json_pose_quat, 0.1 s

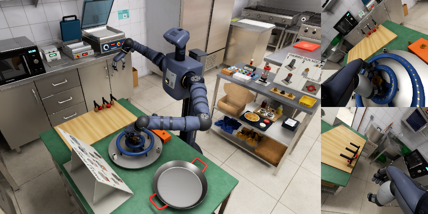R 362 -386 1097, 0 0 -100, 100 0 0, 36, tips 15 22 124, 21 72 125, 4 73 126, -13 73 122, -28 75 110. L 534 264 956, 0 0 -100, -26 96 0, 30, tips 17 -24 124, 24 -68 126, 7 -69 125, -10 -40 58, -21 -40 53. Base. Camera 854 1087 1819, -42 -69 -59, -86 51 2
{"right": {"position": [0.362, -0.386, 1.097], "rotation": [0.001, -0.708, -0.706, -0.001], "gripper": 0.036, "thumb": [0.015, 0.022, 0.124], "index": [0.021, 0.072, 0.125], "middle": [0.004, 0.073, 0.126], "ring": [-0.013, 0.073, 0.122], "little": [-0.028, 0.075, 0.110]}, "left": {"position": [0.534, 0.264, 0.956], "rotation": [0.000, 0.133, -0.991, 0.000], "gripper": 0.030, "thumb": [0.017, -0.024, 0.124], "index": [0.024, -0.068, 0.126], "middle": [0.007, -0.069, 0.125], "ring": [-0.010, -0.040, 0.058], "little": [-0.021, -0.040, 0.053]}, "base": [0.000, 0.000, 0.000]}

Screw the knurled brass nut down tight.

{"right": {"position": [0.362, -0.387, 1.097], "rotation": [0.001, -0.709, -0.705, -0.001], "middle": [0.004, 0.073, 0.125]}, "left": {"position": [0.533, 0.264, 0.956], "rotation": [0.000, 0.308, -0.951, 0.000], "gripper": 0.037, "thumb": [0.016, -0.020, 0.124], "index": [0.024, -0.072, 0.126], "middle": [0.007, -0.072, 0.125], "ring": [-0.010, -0.040, 0.061], "little": [-0.021, -0.040, 0.055]}}
